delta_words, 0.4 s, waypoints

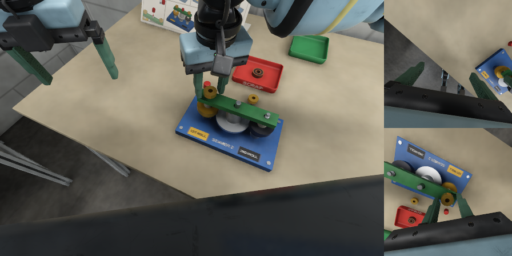R 39 286 264, 1 100 0, -97 1 -23, 40. L -205 223 244, 0 100 0, 99 0 13, 110. Camera 408, 0 86 50, 100 0 0

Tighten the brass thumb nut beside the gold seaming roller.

R right 0 ccw 45 close 22 L right 0
